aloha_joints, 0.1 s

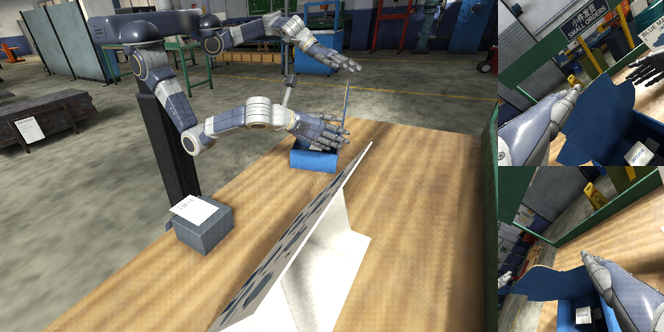R joints 16 40 0 73 56 -79 45, 636 -148 211, 8 97 -22, 90 -17 -41, 28, tips 55 104 74, 26 141 101, 4 154 102, -17 145 97, -39 121 88. L joints 32 100 -91 87 64 -47 51, 631 53 273, 24 -14 -96, -91 30 -27, 28, tips 56 -104 74, 27 -141 100, 4 -154 102, -18 -145 98, -39 -121 88. Torso joints 576. Base. Camera 743 -905 521, -37 77 -53, 92 38 -8
[0.564, 1.747, -1.593, 1.512, 1.119, -0.823, 0.894, 0.30, 0.056, -0.104, 0.074, 0.027, -0.141, 0.100, 0.004, -0.154, 0.102, -0.018, -0.145, 0.098, -0.039, -0.121, 0.088, 0.281, 0.703, -0.003, 1.279, 0.984, -1.376, 0.785, 0.29, 0.055, 0.104, 0.074, 0.026, 0.141, 0.101, 0.004, 0.154, 0.102, -0.017, 0.145, 0.097, -0.039, 0.121, 0.088, 0.576, 0.000, 0.000, 0.000]

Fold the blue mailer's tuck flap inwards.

[0.570, 1.740, -1.595, 1.526, 1.102, -0.820, 0.909, 0.30, 0.056, -0.104, 0.074, 0.027, -0.143, 0.097, 0.004, -0.153, 0.101, -0.018, -0.145, 0.098, -0.040, -0.123, 0.085, 0.281, 0.703, -0.003, 1.279, 0.984, -1.377, 0.786, 0.30, 0.055, 0.104, 0.074, 0.027, 0.143, 0.097, 0.004, 0.154, 0.102, -0.017, 0.145, 0.097, -0.040, 0.123, 0.085, 0.576, 0.000, 0.000, 0.000]
